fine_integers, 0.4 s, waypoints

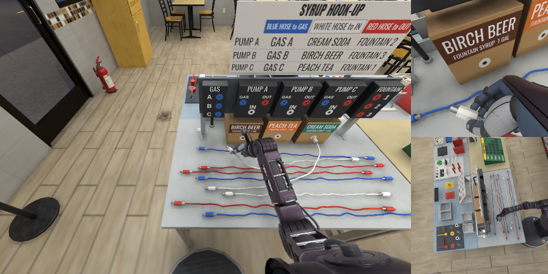R 527 -206 79, 25 66 -71, 58 -69 -44, 11, tips 13 27 104, 20 51 105, 5 49 105, -8 35 48, -18 34 43. Base. Head -9 49. Camera 128 -14 660, 65 -10 -75, -15 -99 0
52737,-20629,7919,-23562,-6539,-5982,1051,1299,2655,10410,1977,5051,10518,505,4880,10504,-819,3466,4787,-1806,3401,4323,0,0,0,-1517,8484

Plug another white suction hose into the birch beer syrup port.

52628,-25905,7473,-23742,-171,-5940,0,1497,3862,10103,1861,4337,10302,498,4284,10261,-817,3613,4649,-1820,3551,4221,-2,15,0,-1522,8471
